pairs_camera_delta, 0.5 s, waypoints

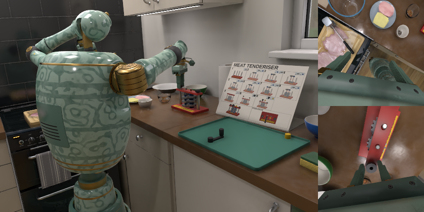R 125 -120 1551, 6 96 28, -47 27 -84, 37. L -380 -240 1535, 25 84 48, 78 12 -61, 110. Base. Camera 446, -6 -96 -27

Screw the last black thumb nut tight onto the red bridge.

R: position x=+0 y=+0 z=+2 rotation rx=-3.6 ry=-52.8 rz=-15.4 | L: position x=+0 y=+1 z=+0 | base forward=+0 left=+0 turn_left=+0.0
